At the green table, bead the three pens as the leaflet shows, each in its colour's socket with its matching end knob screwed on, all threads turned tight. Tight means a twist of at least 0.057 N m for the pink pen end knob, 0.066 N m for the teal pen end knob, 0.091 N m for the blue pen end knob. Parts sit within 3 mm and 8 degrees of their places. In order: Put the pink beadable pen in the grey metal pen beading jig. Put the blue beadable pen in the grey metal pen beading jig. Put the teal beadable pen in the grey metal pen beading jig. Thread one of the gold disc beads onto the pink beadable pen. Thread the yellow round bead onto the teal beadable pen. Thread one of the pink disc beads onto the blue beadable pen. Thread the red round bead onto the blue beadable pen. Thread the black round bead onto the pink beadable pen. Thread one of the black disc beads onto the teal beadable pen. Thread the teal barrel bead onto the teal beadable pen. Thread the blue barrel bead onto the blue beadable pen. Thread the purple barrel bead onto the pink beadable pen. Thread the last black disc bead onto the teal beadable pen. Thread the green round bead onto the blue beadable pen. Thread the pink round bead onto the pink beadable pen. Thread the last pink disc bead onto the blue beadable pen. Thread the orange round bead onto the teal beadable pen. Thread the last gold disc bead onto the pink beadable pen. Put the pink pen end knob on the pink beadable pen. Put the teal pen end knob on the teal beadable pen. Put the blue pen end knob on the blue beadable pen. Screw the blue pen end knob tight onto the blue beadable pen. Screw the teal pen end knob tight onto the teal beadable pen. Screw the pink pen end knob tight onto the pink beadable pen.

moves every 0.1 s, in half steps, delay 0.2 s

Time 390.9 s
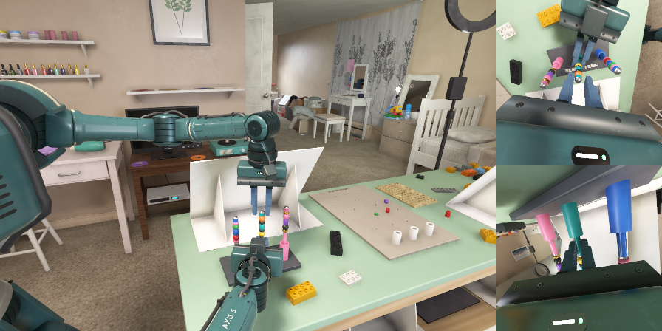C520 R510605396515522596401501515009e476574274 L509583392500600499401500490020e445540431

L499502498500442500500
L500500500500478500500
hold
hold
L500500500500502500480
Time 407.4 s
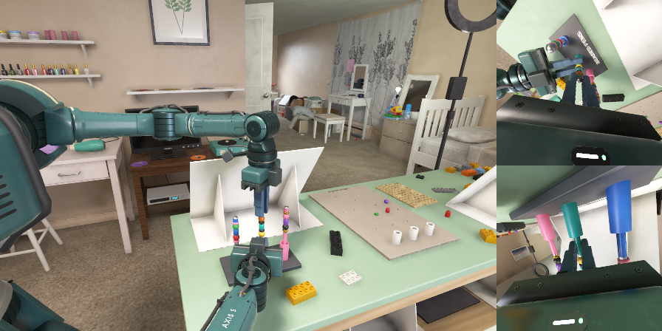C520 R509605396515522596401502515009e476573274 L509583392501600499558500581012e445536432

L498500501501544502500
L498500501500544500500
L498500501500542500500
L498500501501542502500e499488503
L498500501501544502500
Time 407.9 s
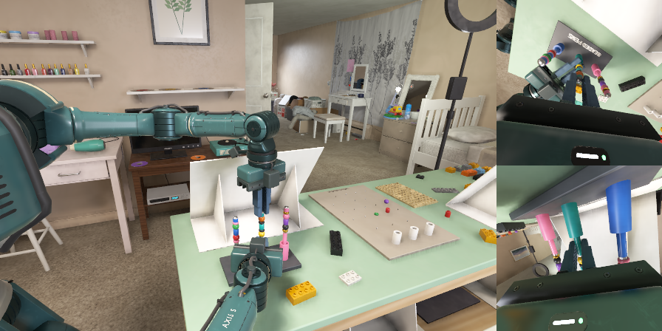C520 R509605396515522596401501515009e476573274 L509583392501600499585499552012e445536432

L498500501501544502500
L498500501499542503500
L498500501499542503500
L498500501501544502500
L498500501500544500500
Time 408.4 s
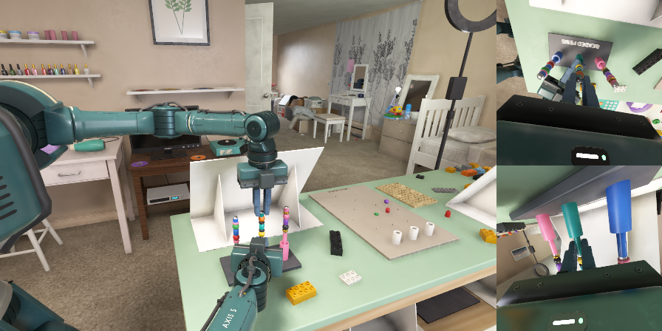C520 R510605396515522596401501515009e476573274 L509583392500600499599500516012e445534432

L498500501500544500500
L498500501501544502500
L498500501501542502500
L498500501501542502500
L498500501500544500500
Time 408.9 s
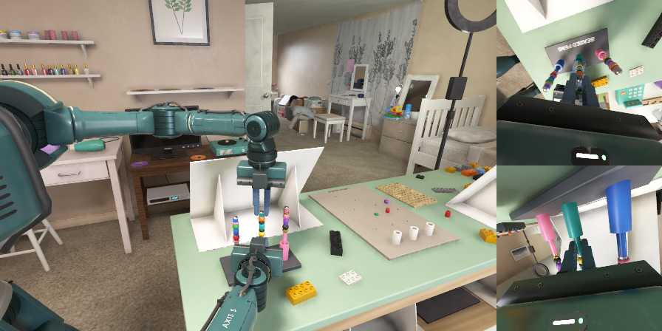C520 R510605396515522596401501515009e476573274 L509583392501600499597499476012e445534432

L498500501500544500500
L498500501501542502500
L498500501501542502500
L498500501501542502500e500494500
L498500501500542500500
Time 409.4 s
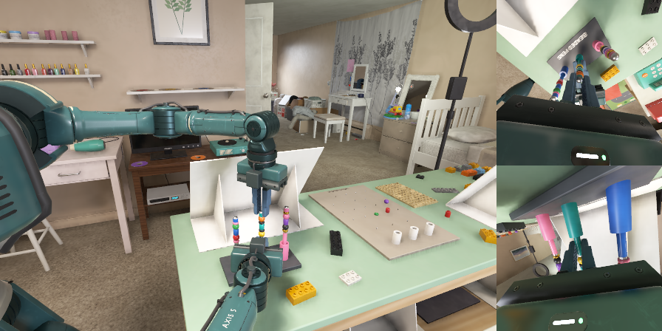C520 R510605396515522596401501515009e476574274 L509583392501600499580499440012e445534432

L498500501500542500500
L498500501501544502500
L498500501501544502500
L498500501501542502500
L498500501500542500500
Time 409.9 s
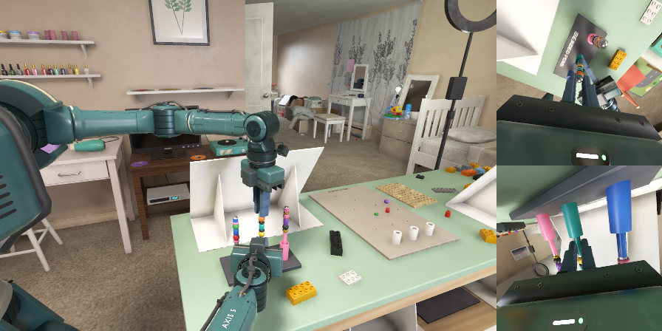C520 R509605396515522596401501515009e476574274 L509583392501600499550499413012e445533433

L498500501500542500500
L500500500501542502500e500490500
L500500500501544502500
L498500501500544500500
L498500501500542500500
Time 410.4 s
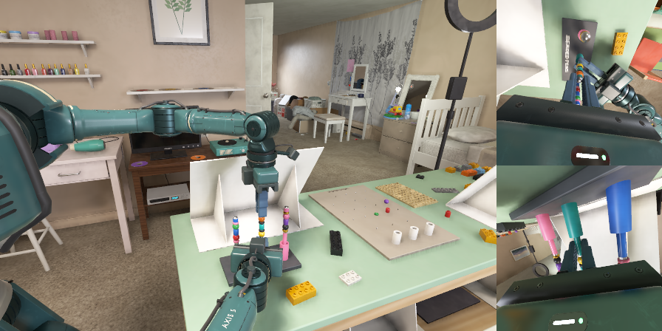C520 R510605396515522596401501515009e476574274 L509584392500600499508499400012e445532433

L498500501500542500500
L500500500501542502500
L500500500501540502500
L498500501500526500500
L498500501500510500500
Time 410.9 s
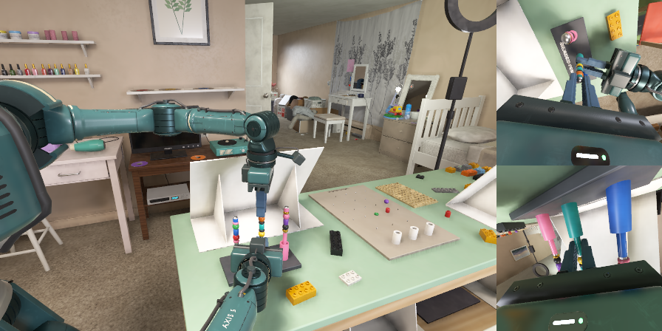C520 R510605396515522596401501515009e476574274 L509584392500600499474499403012e445532433

hold
hold
L500500500500500500510
L498500501500500500508
hold
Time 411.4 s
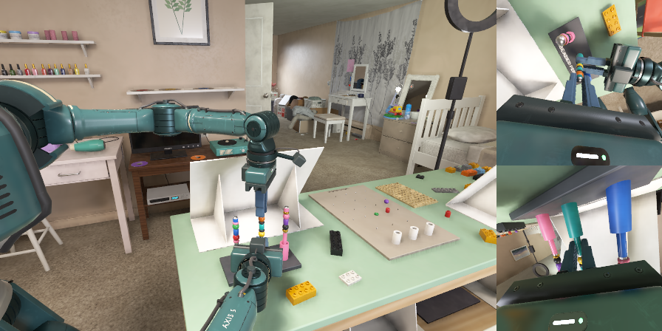C520 R510605396515522596401501515009e476573274 L509584392501600499469499405016e445532433

hold
L502498499500488500500
L502498499500466500500
L500500500500440500500
L500502500500416500500e500498500
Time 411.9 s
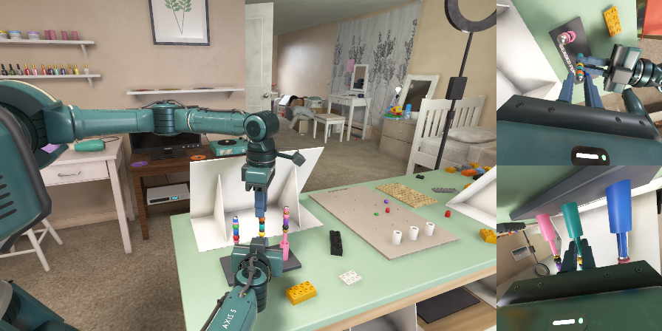C520 R510605396515522596401501515009e476574274 L509583392501600499480499402020e445532433

L500500500500402500500
L500498500500396500500
L500500500500396500500
L500500500500396500500
L500500500500396500500e500498500
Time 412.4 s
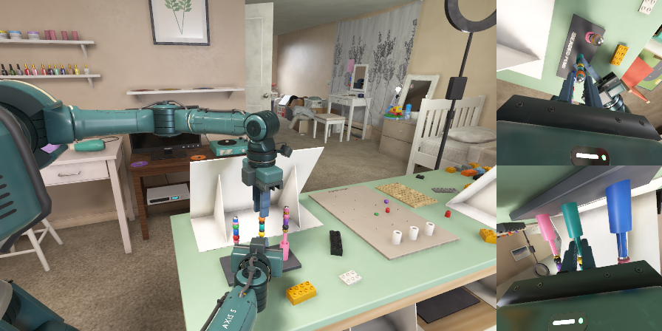C520 R510605396515522596401501515009e476574274 L509583392500600499562499422020e445533433

L500502500500396500500
L500500500500404500500
L500500500500422500500
L500500500500446500500
L500500500500474500500
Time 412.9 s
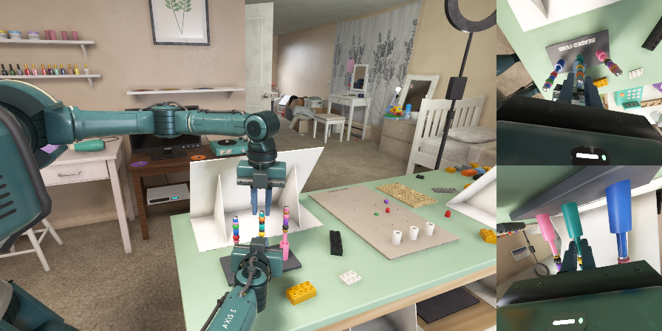C520 R510605396515522596401501515009e476574274 L509583392500600499600500498020e445534432

L500500500
hold
hold
L500500500500502500480
hold
L500500500500500500500
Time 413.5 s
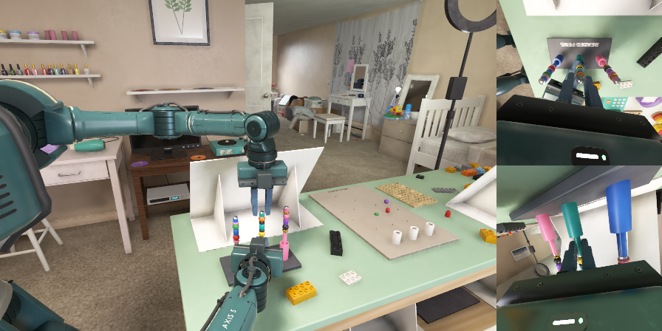C520 R510605396515522596401501515009e476574274 L509583392500600499600500510016e445535432

hold
L497500499500508500500
L498500501500524500500
L498500501500536500500
L500500500498540501500
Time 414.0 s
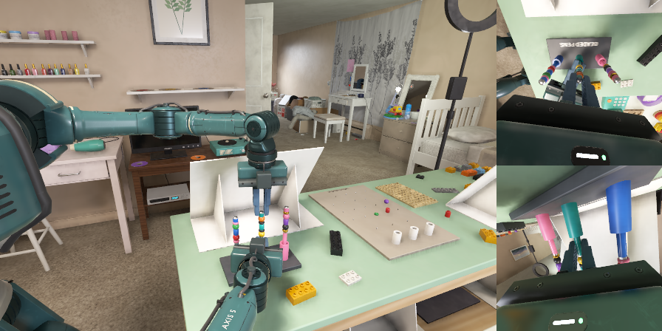C520 R509605396515522596401502515009e476574274 L509583392501600499600499502012e445535432

L500500500501538502500
L497500499501528502500
L497500499500518500500
L498500501500514500500
L498500501499514503500
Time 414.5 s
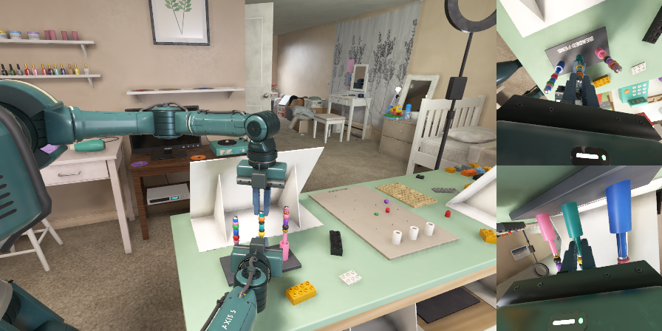C520 R509605396515522596401501515009e476574274 L509583392501600499597499474012e445534432

L498500501499514503500
L498500501500514500500e499492503
L497500499500514500500
L497500499500514500500
L498500501501514502500
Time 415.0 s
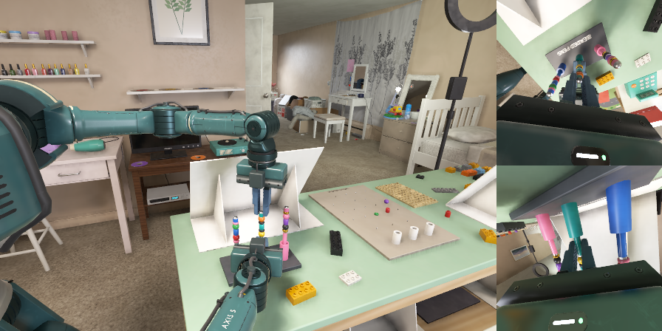C520 R509605396515522596401502515009e476574274 L509583392501600499592499462012e445533433

L498500501501514502500
L498500501501514502500
L498500501500518500500
L498500501500530500500
L498500501501534502500
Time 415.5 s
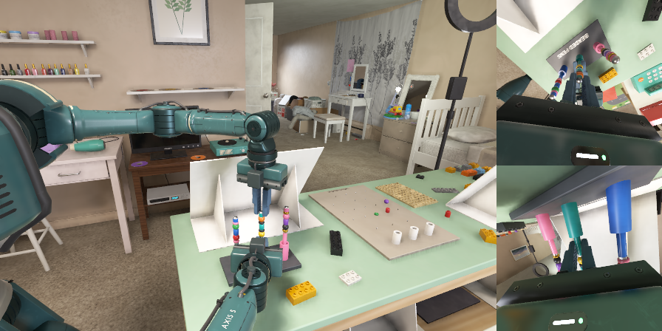C520 R509605396515522596401502515009e476574274 L509583392501600499586499449012e445533433

L497500499501526502500
L497500499501516502500
L498500501498514501500
L498500501498514501500
L498500501501514502500
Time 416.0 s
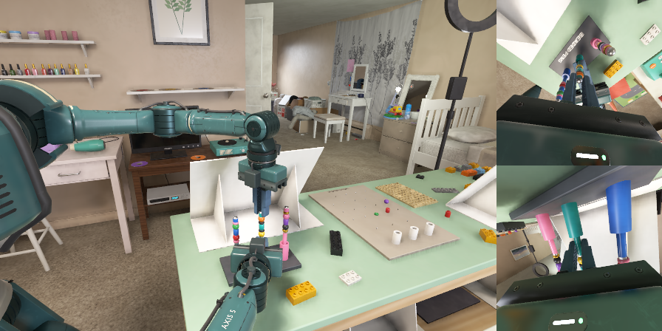C520 R509605396515522596401502515009e476574274 L509583392501600499572499431012e445533433

L497500499501514502500
L497500499500514500500
L498500501500514500500
L498500501501514502500
L498500501501514502500
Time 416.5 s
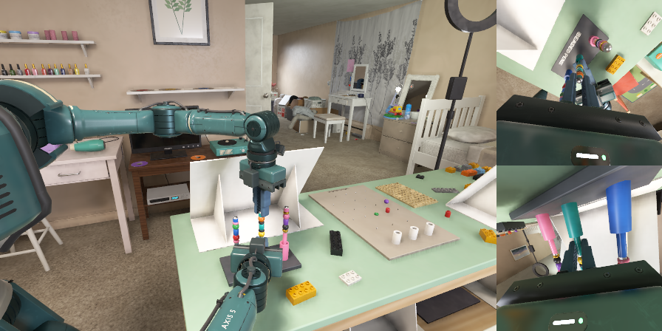C520 R509605396515522596401502515009e476574274 L509583392501600499564499423012e445533433

L498500501500514500500
L498500501500514500500
L498500501501514502500
L498500501501514502500
L498500501500514500500
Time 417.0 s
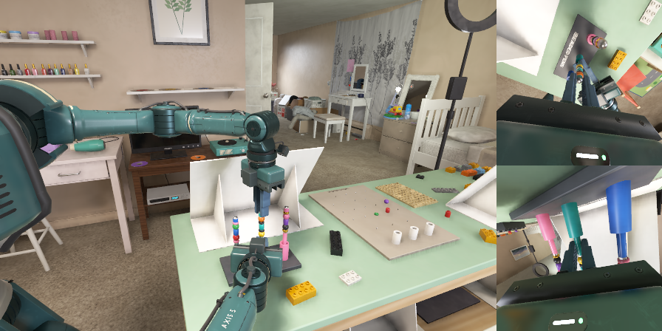C520 R509605396515522596401502515009e476574274 L509583392501600499554499416012e445533433

L498500501500514500500
L498500501499514503500
L498500501499514503500
L498500501500514500500
L497500499500514500500
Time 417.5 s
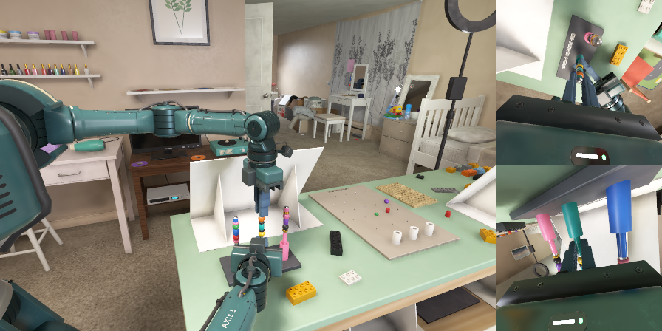C520 R509605396515522596401502515009e476573274 L509583392500600499542499409012e445533432

L498500501500514500500
R500500500500500500500 L500500500500496500500
hold
hold
hold
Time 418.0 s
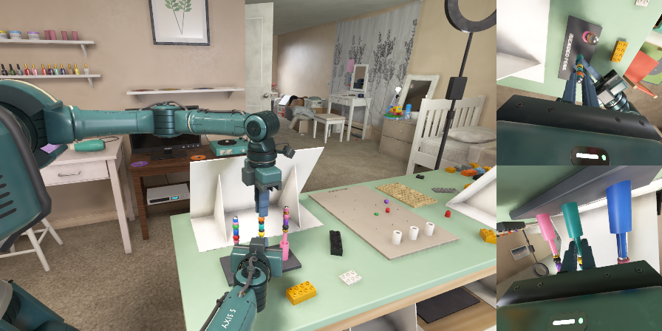C520 R509605396515522596401502515009e476574274 L509583392501600499540499408012e445534433

hold
L500500500500512500500
L500500500500526500500
L500500500500532500500
L500500500500532500500
L500500500500530500500
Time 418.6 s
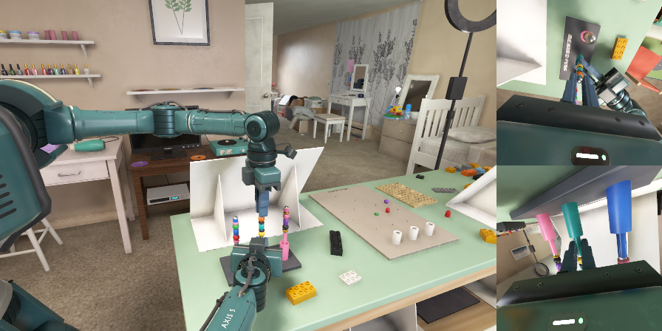C520 R510605396515522596401502515009e476573274 L509583392501600499526499403012e445534433

L500500500500530500500
L500500500500532500500
L500500500500532500500
L500500500500532500500
L500500500500528500500
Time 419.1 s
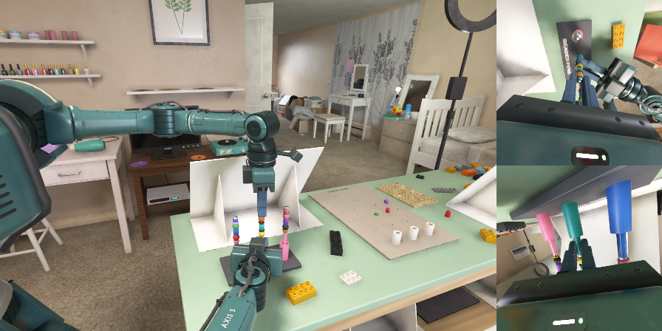C520 R510605396515522596401502515009e476573274 L509583392501600499498499400012e445534433

L500500500500518500500
hold
hold
R500500500500500500530 L498500501500500500512
hold
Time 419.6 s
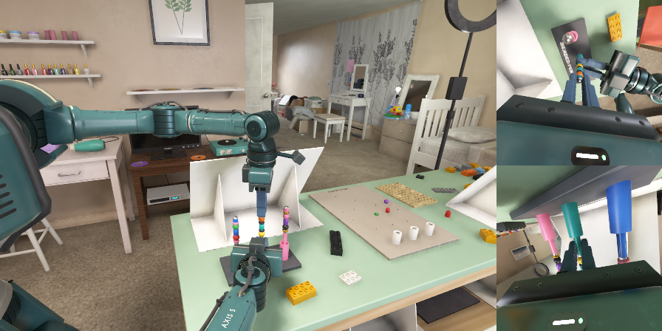C520 R510605396515522596401502515009e476573274 L509583392501600499484499401012e445534433

L500500500
hold
hold
hold
R499500498 L500498500500494500500
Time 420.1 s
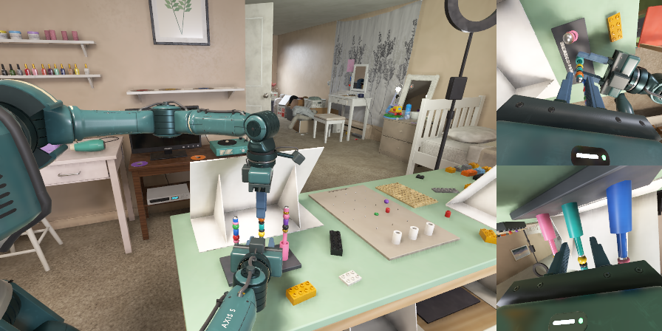C520 R510605396515522596401502515039e476573274 L509583392501600499484499401024e445534433

R496500485 L500492500500458500500
R495500469 L500486500500418500500e504488498
R498500460 L500484500500400500500
R502500458 L500484500500398500500
R516500467 L501486502498396501500
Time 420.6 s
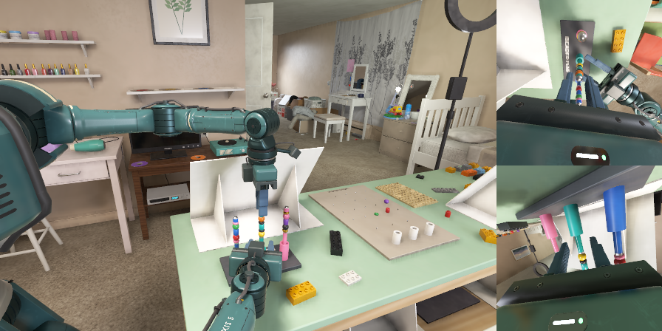C520 R509605389516522596401502516039e476573268 L509581392501600499542499409024e445532433

R533500479500498500500 L503486501498396501500
R550500489501498502500 L505488502500396500500e503496497
R559498494 L508492503501396502500e506494493
R549500507 L512496503501396502500e507496491
R534500523 L515498504500396500500e507500491
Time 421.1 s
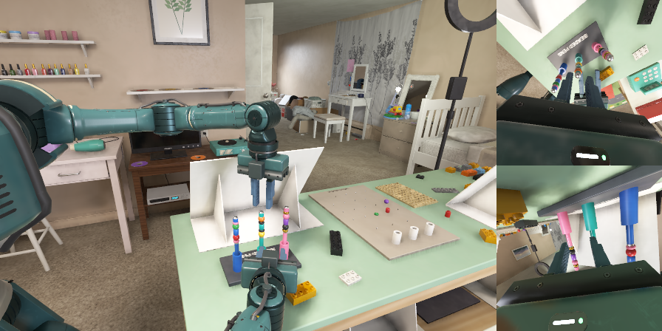C520 R519605385514522596401501515039e476573267 L510578392501600499596499473024e446532432

R519500540 L515500504500396500500e505502491
R511500550 L515500504498396501500e505502491
R508502555 L515500504500398500500
R509500551500500500500 L516498506500398500500
R506500539 L515500504500396500500
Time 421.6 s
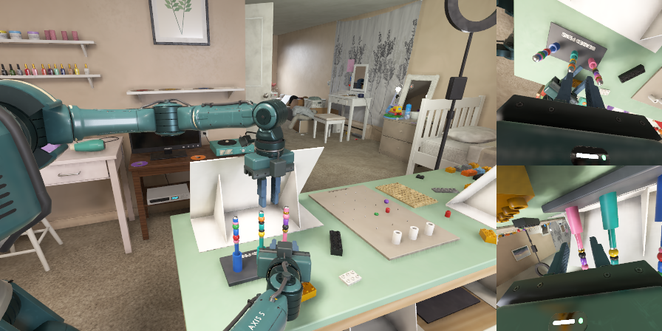C520 R524605396514522597401501514039e476572281 L514577393500600499577501563024e448532429

R504500524 L515500504500396500500
R502500510 L515500504500396500500e505496491
R502500504 L516500506500396500500
L515500504500396500500
L515500504500396500500
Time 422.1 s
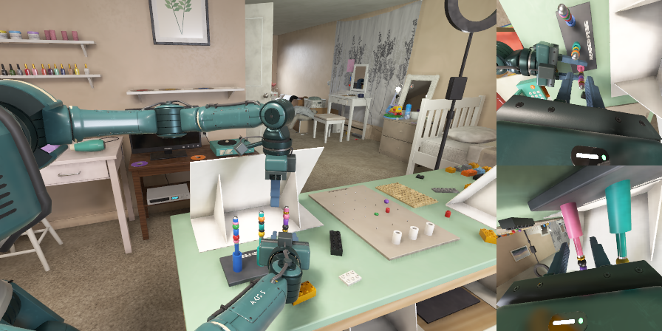C520 R525605401514522597401501514039e475571289 L518577395500600499492501600024e450532426

L515500504500396500500
L515502504500396500500
L515502504500398500500e506496489
L515502504500398500500
L513500505500402500500
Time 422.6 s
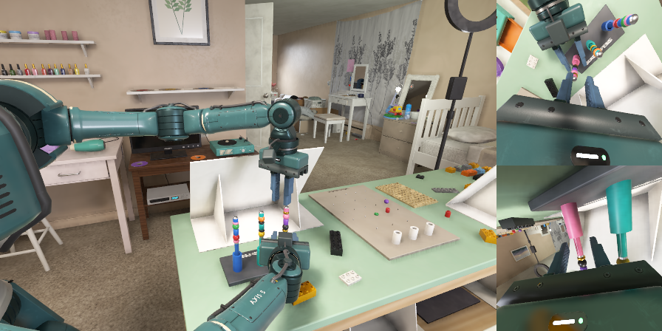C520 R525605402514522597401501514039e475572289 L522578396500600499414501551024e452533422

L511500504500414500500
L508500503500448500500
L504500500500480500500
L500500500
hold
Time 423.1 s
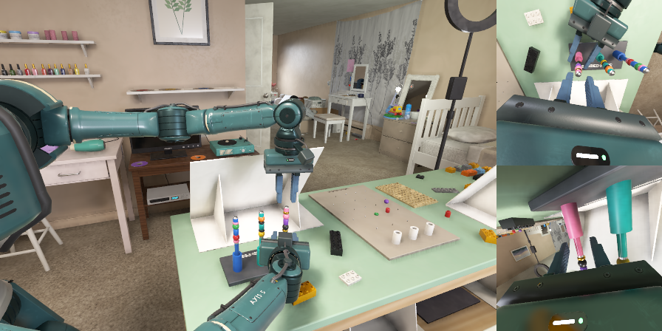C520 R525605402514522597401501514039e475572289 L525578397500600498400500492024e453533419

hold
L500514500
L503528501
L501530502
L500522500
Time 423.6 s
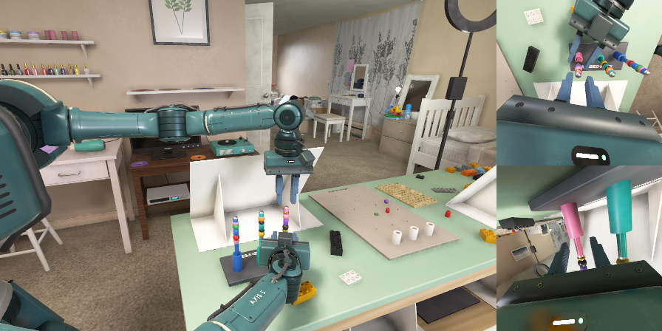C520 R525605402514522597401501514039e475572289 L525581397500600498400500492024e453535419

R500500500 L500512500
hold
hold
R500500500500500500460 L499500498500500500476
hold
L500500500
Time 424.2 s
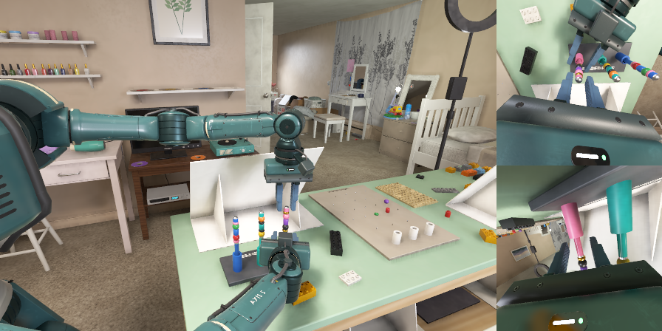C520 R525605402514522597401501514039e475572289 L525584397500600499400500492024e453536419

hold
hold
hold
L500500500500508500500
L500500500500538500500
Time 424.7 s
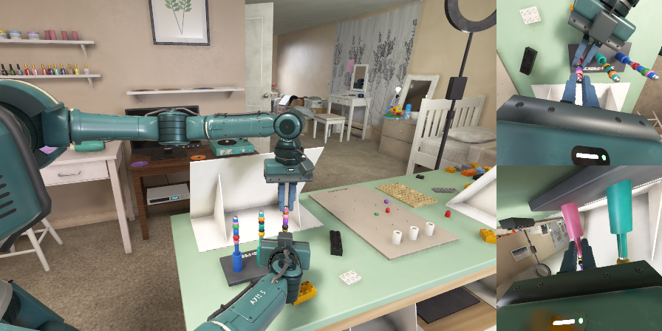C520 R525605402514522597401501514010e475572289 L525584397500600498400500492012e453536419

L500502500500572500500e499492503
L500502500500596500500
L500502500500608500500
L500500500500612500500
L500500500500612500500
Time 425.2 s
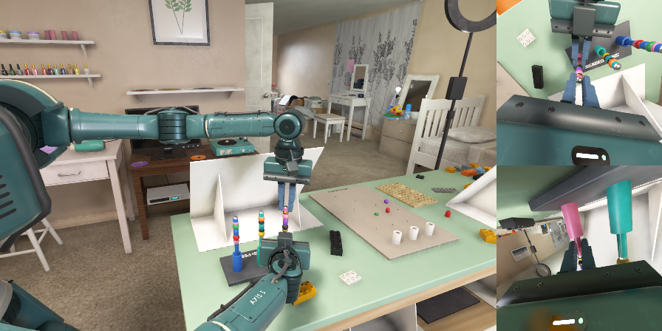C520 R525605401514522596401501514009e475572289 L525584397500600499412501547012e453535420

L500500500500612500500e499490503
L500500500500614500500
L500500500500614500500
L500502500500612500500
L500500500500612500500
